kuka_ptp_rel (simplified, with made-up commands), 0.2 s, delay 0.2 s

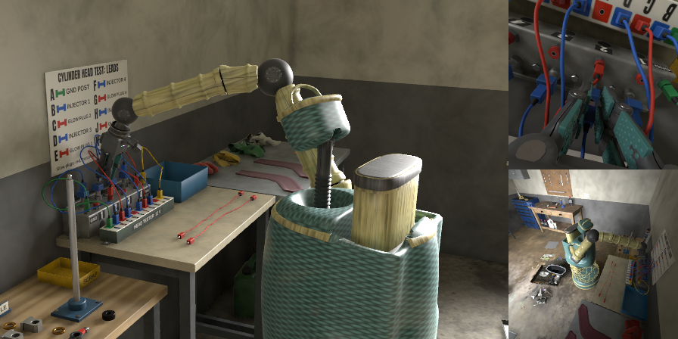R joints 152 2 31 85 -26 -52 26, 826 37 976, 36 7 -93, -20 98 0, 15. Torso joints 319. Base. Camera -654 1433 1561, 52 -81 -27, -84 -55 2

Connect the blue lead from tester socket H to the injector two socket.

PTP_REL {A1 -0.80, A2 -0.30, A3 -0.12, A4 -0.78, A5 0.04, A6 -0.27, A7 -0.24}
GRIP(0.1)
